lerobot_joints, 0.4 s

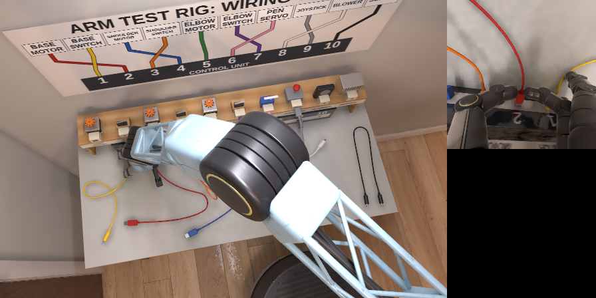R joints -32 72 7 77 -30 23 -33, 733 462 31, 20 4 -98, -4 100 3, 10, tips 0 -18 158, 30 95 177, 0 15 161, -30 94 176. Torso joints 765. Base. Camera 362 338 1157, 28 -8 -96, -27 -96 0
{"j1.pos": -31.7, "j2.pos": 71.8, "j3.pos": 7.1, "j4.pos": 77.0, "j5.pos": -29.6, "j6.pos": 22.9, "j7.pos": -32.6, "grip.pos": 6, "thumb_x.pos": 0.0, "thumb_y.pos": -18.2, "thumb_z.pos": 158.1, "index_x.pos": 30.3, "index_y.pos": 94.6, "index_z.pos": 176.5, "middle_x.pos": 0.0, "middle_y.pos": 14.7, "middle_z.pos": 161.0, "ring_x.pos": -30.3, "ring_y.pos": 94.5, "ring_z.pos": 176.0, "t1.pos": 765.1, "forward.pos": 0.0, "left.pos": 0.0, "turn_left.pos": 0.0}

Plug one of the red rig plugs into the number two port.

{"j1.pos": -32.4, "j2.pos": 71.1, "j3.pos": 6.4, "j4.pos": 78.5, "j5.pos": -29.6, "j6.pos": 22.0, "j7.pos": -31.7, "grip.pos": 0, "thumb_x.pos": 0.0, "thumb_y.pos": -3.1, "thumb_z.pos": 149.2, "index_x.pos": 30.3, "index_y.pos": 94.3, "index_z.pos": 176.7, "middle_x.pos": 0.0, "middle_y.pos": -9.3, "middle_z.pos": 145.1, "ring_x.pos": -30.3, "ring_y.pos": 93.5, "ring_z.pos": 176.1, "t1.pos": 765.1, "forward.pos": 0.0, "left.pos": 0.0, "turn_left.pos": 0.0}
